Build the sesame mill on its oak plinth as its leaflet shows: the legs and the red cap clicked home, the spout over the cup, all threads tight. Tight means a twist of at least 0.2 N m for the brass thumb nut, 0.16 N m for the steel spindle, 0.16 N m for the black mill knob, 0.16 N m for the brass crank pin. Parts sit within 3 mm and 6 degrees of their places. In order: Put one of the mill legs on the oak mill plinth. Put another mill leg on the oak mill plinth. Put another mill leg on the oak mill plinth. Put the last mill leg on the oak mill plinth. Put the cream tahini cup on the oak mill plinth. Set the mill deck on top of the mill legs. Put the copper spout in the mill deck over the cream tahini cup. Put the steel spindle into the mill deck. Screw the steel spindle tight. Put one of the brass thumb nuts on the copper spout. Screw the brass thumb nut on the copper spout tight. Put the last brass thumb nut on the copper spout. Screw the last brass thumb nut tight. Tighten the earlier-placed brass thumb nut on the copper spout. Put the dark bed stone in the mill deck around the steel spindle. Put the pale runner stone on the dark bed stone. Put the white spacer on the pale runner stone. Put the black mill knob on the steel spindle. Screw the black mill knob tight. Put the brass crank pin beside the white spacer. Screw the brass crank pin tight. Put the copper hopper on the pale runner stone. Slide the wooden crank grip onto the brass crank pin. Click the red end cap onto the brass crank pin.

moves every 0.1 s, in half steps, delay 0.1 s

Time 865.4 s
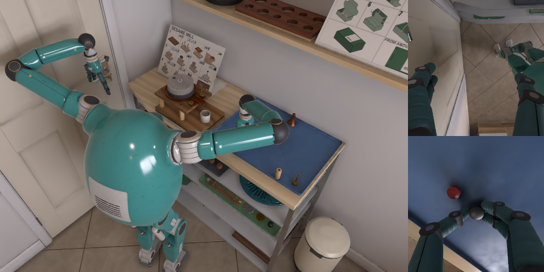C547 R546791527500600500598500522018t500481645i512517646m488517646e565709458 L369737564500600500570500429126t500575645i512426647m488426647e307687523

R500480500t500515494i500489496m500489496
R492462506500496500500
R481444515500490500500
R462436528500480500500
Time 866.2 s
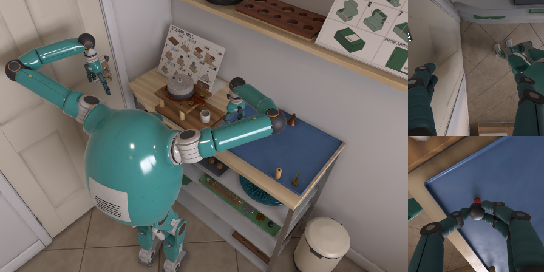C547 R532772537500600501588500547017t500482645i512517646m488517646e562705466 L369737564500600500570500429126t500575645i512426647m488426647e307687523

R421442557500458500500e467478578
R421442557500458500500e461480577
R421444557500456500500e457482577
R422440559500456500500e449478575
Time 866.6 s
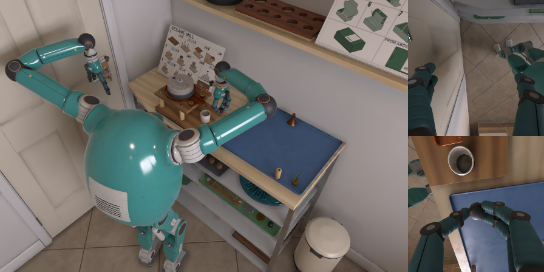C547 R515759549500600500570500572017t500482645i512517646m488517646e556701483 L369737564500600500570500429126t500575645i512426647m488426647e307687523

R420444559500456500500e443480576
R416438563502454500500e433476574
R414444564500452500500e425480575
R412442564500452500500e416478569
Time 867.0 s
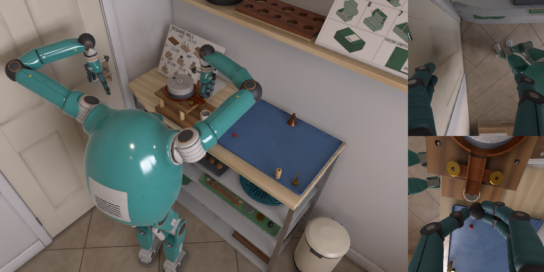C547 R498747563500600500541500591017t500482645i512517646m488517646e543696500 L369737564500600500570500429126t500575645i512426647m488426647e307687523

R412444564502452500500
R412448566502452500500
R412456566500452500500
R420474559500456500500
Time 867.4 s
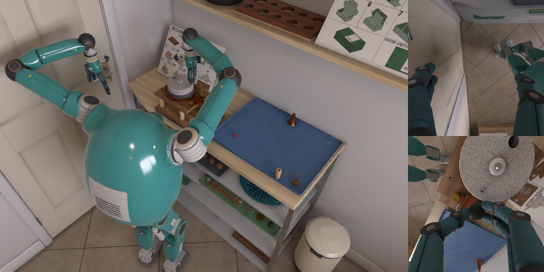C547 R479735577500600500507500600017t500482645i512517646m488517646e523692514 L369737564500600500570500429126t500575645i512426647m488426647e307687523

R433500548502462500500
R454520535502474500500
R477524519502486500500
R494518506
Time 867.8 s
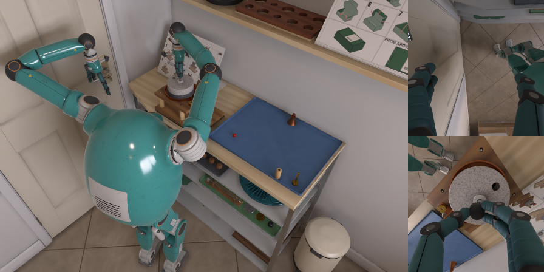C547 R466736586500600500482500598017t500482645i512517646m488517646e504692522 L369737564500600500570500429126t500575645i512426647m488426647e307687523

R500510502
hold
hold
hold
R500502500
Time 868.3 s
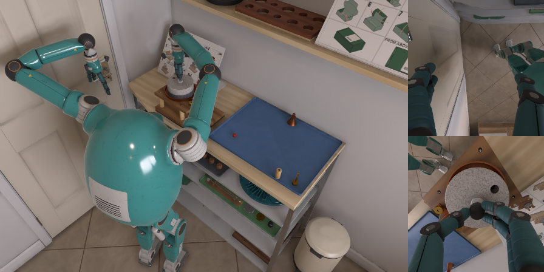C547 R466737586500600501481499598017t500482645i512517646m488517646e504693523 L369737564500600500570500429126t500575645i512426647m488426647e307687523

R500504500
R500506502
R500508502
R498510502
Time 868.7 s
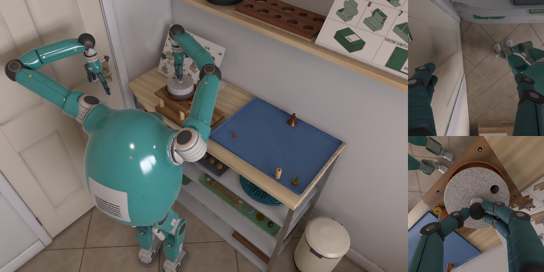C547 R466738587500600501482499598017t500482645i512517646m488517646e504694523 L369737564500600500570500429126t500575645i512426647m488426647e307687523

R500510500
R500510500
R500508500
R500508500
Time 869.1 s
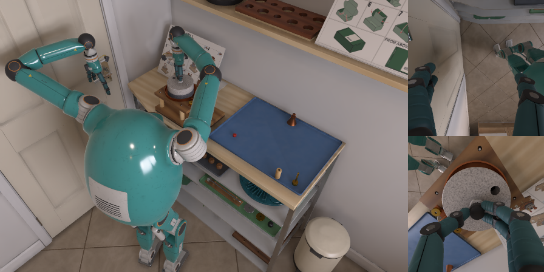C547 R465741587500600501482499598017t500482645i512517646m488517646e504695523 L369737564500600500570500429126t500575645i512426647m488426647e307687523

R500508500
R500506500
hold
hold
R498504500500546500500t500521490i500483493m500483493
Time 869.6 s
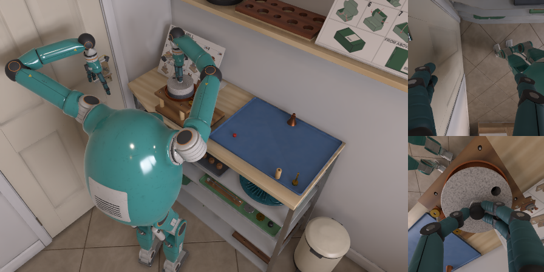C547 R465742587500600501482499598017t500482645i512517646m488517646e504696523 L369737564500600500570500429126t500575645i512426647m488426647e307687523

R498504500500594500500t500527486i500478491m500479491
R498502500500616500500m500478491
R498502502500618500500t500527486i500478491
R498502502500618500500
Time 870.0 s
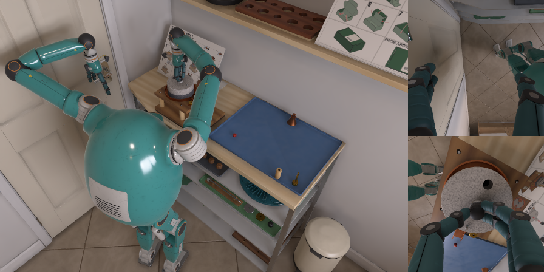C547 R465742587501600501535499594016t500483644i512516646m488516646e504695523 L369737564500600500570500429126t500575645i512426647m488426647e307687523

R498502502500618500500
R498502504500618500500
R498502504500616500500
R498502504500616500500e492488499
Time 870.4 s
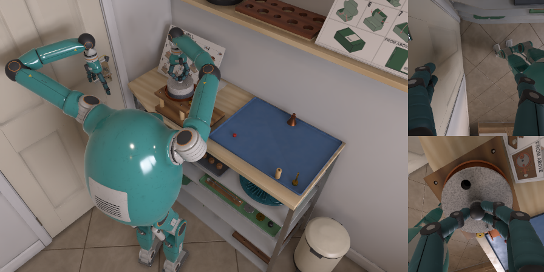C547 R465742587501600501594499534016t500483645i512516646m488516646e503693523 L369737564500600500570500429126t500575645i512426647m488426647e307687523

R500502504500618502500
R500502504500618502500
R500502504500616500500
R502502504500616500500
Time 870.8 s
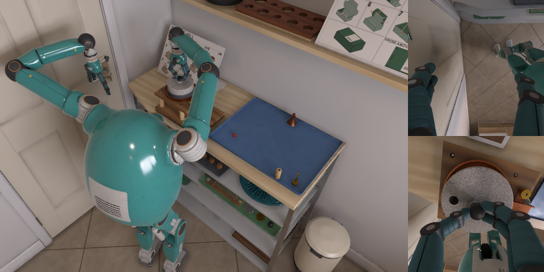C547 R465742587501600500587499451016t500483644i512516646m488516646e502691523 L369737564500600500570500429126t500575645i512426647m488426647e307687523

R502502504500616500500
R502502502500618500500
R502502502500618500500
R502502502500616500500
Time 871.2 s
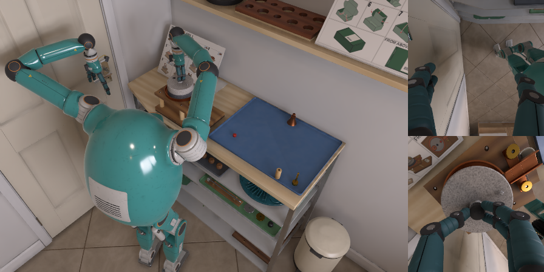C547 R465742588501600499520499402016t500483644i512516646m488516646e501690523 L369737564500600500570500429126t500575645i512426647m488426647e307687523

R502502502502616500500
R504502500502618500500
R504502500500618500500e497482492
R502502500500616500500
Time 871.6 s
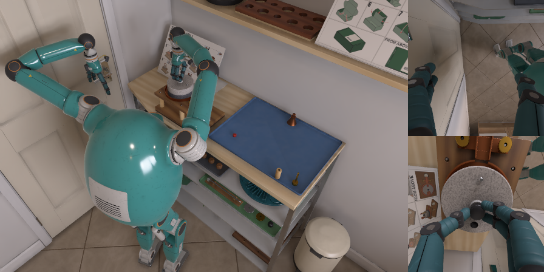C547 R466742588500600500439500421016t500483644i512516646m488516646e501687522 L369737564500600500570500429126t500575645i512426647m488426647e307687523

R502502500500616500500
R502502498500616500500
R500502498500618500500
R500502498500618500500
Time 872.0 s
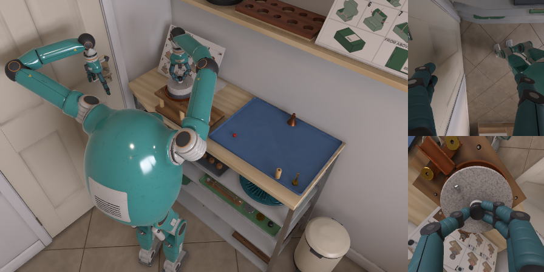C547 R466742587500600501400500495016t500483644i512516646m488516646e500684520 L369737564500600500570500429126t500575645i512426647m488426647e307687523

R500502498500608500500
R500502500500568500500
R500502500500526500500
hold
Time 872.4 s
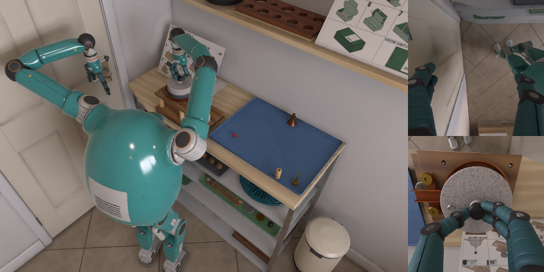C547 R466742587500600501421499562016t500483644i512516646m488516646e499681519 L369737564500600500570500429126t500575645i512426647m488426647e307687523

hold
R500502500500494500500t500520490i500483493m500483493
R502502500500488498500t500507497i500494498m500494498
R502502502500476498500t500499500i500501500m500501500
